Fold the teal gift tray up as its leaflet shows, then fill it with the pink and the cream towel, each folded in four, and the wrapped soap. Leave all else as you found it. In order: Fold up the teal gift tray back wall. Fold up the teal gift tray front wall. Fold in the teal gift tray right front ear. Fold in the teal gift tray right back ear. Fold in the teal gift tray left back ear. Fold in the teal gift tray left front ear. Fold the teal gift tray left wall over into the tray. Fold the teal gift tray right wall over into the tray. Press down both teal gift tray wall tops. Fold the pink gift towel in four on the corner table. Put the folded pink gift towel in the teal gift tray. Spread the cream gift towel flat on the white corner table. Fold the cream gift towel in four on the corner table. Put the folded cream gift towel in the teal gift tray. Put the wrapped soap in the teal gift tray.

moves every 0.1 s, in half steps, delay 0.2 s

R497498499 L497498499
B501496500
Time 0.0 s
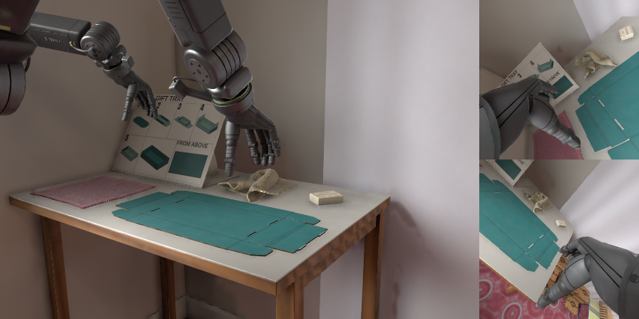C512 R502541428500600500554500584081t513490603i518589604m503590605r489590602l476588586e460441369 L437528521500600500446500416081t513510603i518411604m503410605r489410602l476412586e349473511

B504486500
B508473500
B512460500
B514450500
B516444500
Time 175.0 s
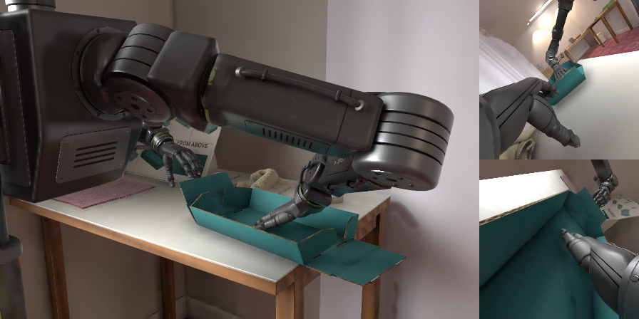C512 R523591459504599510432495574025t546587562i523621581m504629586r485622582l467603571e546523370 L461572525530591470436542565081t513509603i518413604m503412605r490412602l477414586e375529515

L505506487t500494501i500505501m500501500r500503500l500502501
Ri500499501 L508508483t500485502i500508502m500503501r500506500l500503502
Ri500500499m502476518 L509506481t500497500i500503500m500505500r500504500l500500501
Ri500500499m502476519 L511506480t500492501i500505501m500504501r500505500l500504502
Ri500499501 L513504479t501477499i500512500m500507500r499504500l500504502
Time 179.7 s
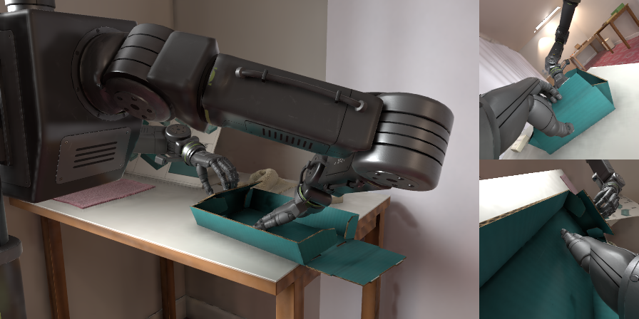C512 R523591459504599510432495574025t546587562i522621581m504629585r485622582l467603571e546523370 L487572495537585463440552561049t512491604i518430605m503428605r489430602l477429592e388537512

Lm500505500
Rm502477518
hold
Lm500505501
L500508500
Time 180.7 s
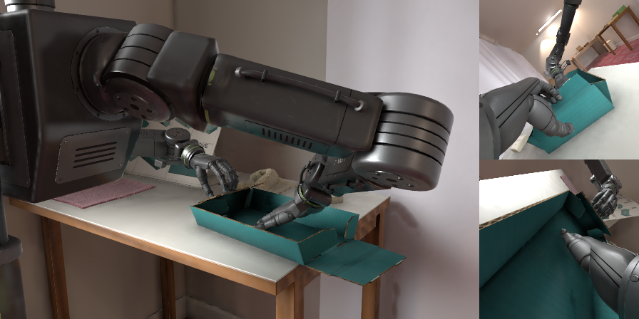C512 R523591459504599510432495574025t546587562i522621581m504629585r485622582l467603571e546523370 L487573495538584462441554560047t512491604i517432605m503429605r489430602l477429592e388538512

L498516501505500507500
L497516503505500507500i500499500m501509499e502488505
L497516503505500507500m501511499e502490505
Lm501512499
L498514501i500502500m500514499
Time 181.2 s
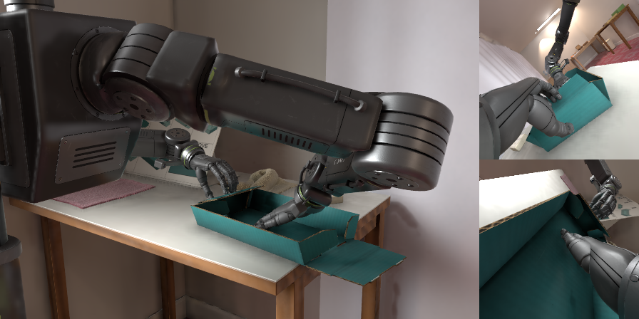C512 R523591459504599510432495574025t546587562i522621581m504629586r485622582l467603571e546523370 L487573496537585463441553561050t512491604i518429605m503426605r489430602l477429592e388538512

Lm500515499
Lm500516498
Li500503500m501517498
Lt500501500i500502500m501515498r500499500l500499500
L498512501m501514499
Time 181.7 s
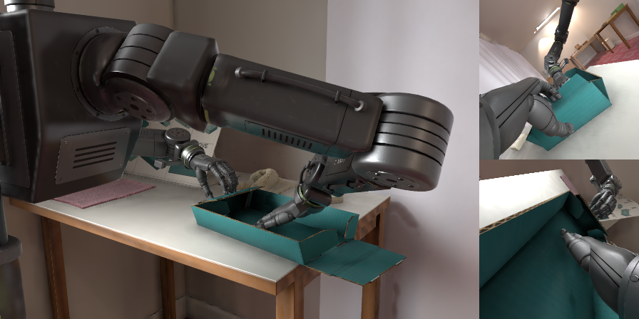C512 R523591459504599510432495574025t546587562i522621581m504629585r485622582l467603571e546523370 L486574496537585463440552561050t512491604i518429605m503426605r489430602l477429592e388537512

L498510501t500503500i500500501m500512500r500497500l500497500
L500508500t500502500
L500504500t500503500i500498500m500509500r500497500l501498500
L501502497i500497499m500507500l501501500
L501500497t500502500m500506500r500498500l501500500
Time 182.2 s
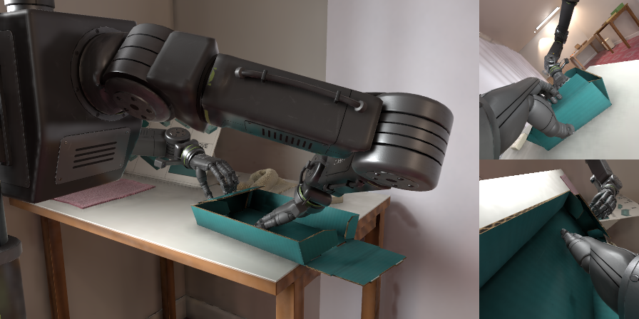C512 R523591459504599510432495574025t546587562i522621581m504629585r485622582l467603571e546523370 L486573496537586464440552561051t512493604i518429606m504430605r489428602l476426592e388537512

L501500497t500503500i500497500m500502501r500497500l500497499
L501498497t500501500i500499500r500499500l500499500
L501498497t500504500i500497500m500496501r500497500l500497499
L503496497t500501500i500499500m499496501r500500499l500499500
L506496493t500504500i500496500m499490501r500496500l500496499
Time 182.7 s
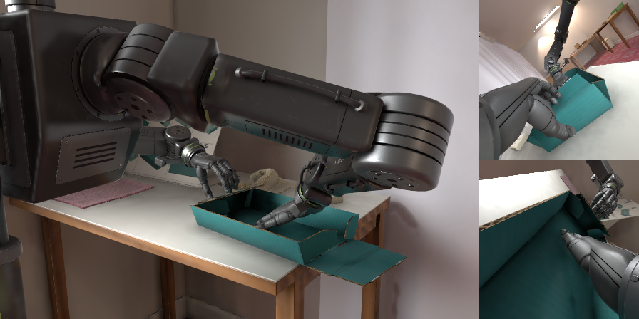C512 R523591459504599510432495574025t546587562i522621581m504629586r485622582l467603571e546523370 L487572495536586464440551561054t512496604i518425605m504433605r489425602l477424591e388537512

L508496492t501500500i500499500m499491501r500499500l500499500
L506498493t500503500i500497500m500488500r500497500l500497499
L504500494m500489500
Lt500502500m500491500
Rm503477519 Lm500494500
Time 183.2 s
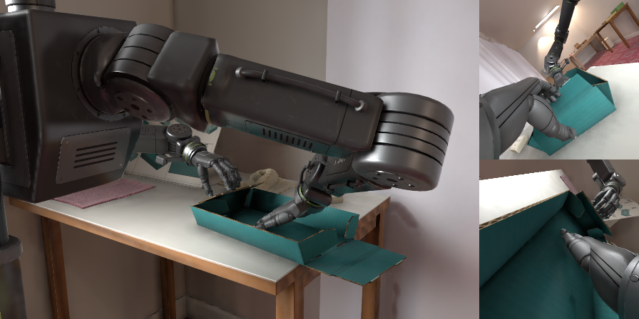C512 R523591459504599510432495574025t546587562i522620581m504629585r485622582l467603571e546523370 L488572495535586464439550562065t512499604i518421605m503423605r489421602l477420590e388536513

hold
hold
Rm502478518 Lm501499500
L498502501499500498500t500501500m501500500r500499500
L497502503497500497500m501501500
L495504504496500495500i500499500
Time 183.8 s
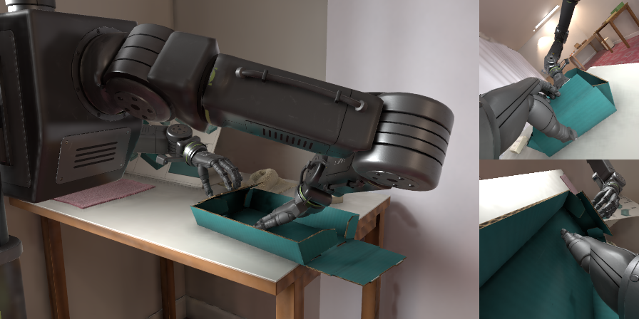C512 R523591459504599510432495574025t546587562i523620581m504629586r485622582l467603571e546523370 L488572494536586464439551562070t512501604i518421605m503416605r489420602l477419589e388536513

Rm502478517 L496504506496502495500m500502500
L496504506496502495500r500499500l500499500
L496504506493500494500m500503500
Rm502477518 L493504505493500494500t500501500i500499500m500503500
L493504505493500494500m500504500
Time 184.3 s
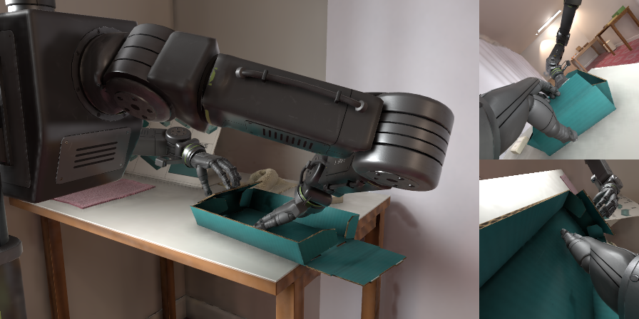C512 R523591459504599510432495574025t546587562i523621581m504629585r485622582l467603571e546523370 L487572495538584461442554560071t512502604i518420605m504416605r489419602l477419589e388538512

L493504505493500494500r500499500
L493504505495500493500m500503501
L495504504496500495500m500503501
L495504504496500495500
hold
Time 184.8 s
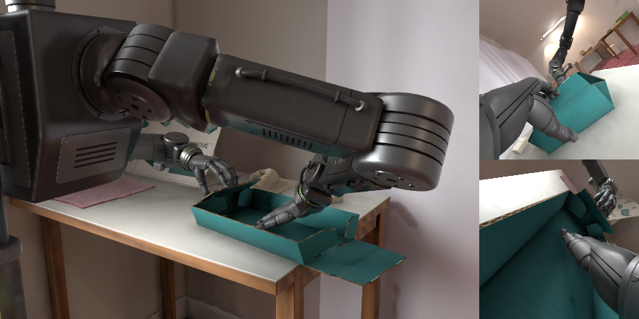C512 R523591459504599510432495574025t546587562i523621581m504629585r485622582l467603571e546523370 L486572496542580458444559558072t512503604i518419605m504418605r489418602l477419589e387540510

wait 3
Ll500498499
L500502500500500500500t500501500i500499500m500501500r500499500l500497499
L502502499
L504502498497500499500t500502500i500498500m500499500r500498500
L505500496497500497500t500502500i500498500m499499500r500498500l500498499
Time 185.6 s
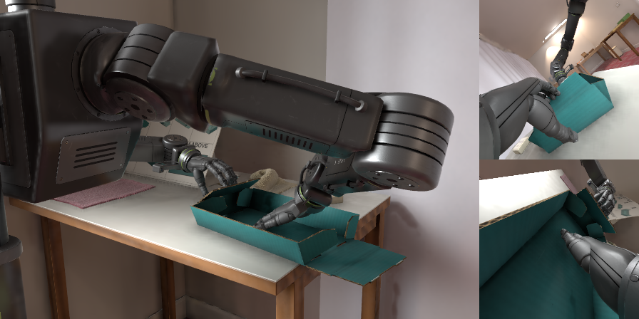C512 R523591459504599510432495574025t546587562i523621581m504629585r485622582l467603571e546523370 L486573497543579456445562556072t512503604i518419605m504419605r489418602l477419589e386542510

L506500493497500497500m499498500
L508500492497500497500t500502500i500498500m499495501r500497500l500498499
L509502490497500497500
L509502490496500495500t501503499i500497499m500493500r501497500l500498499
L510504489i500498500
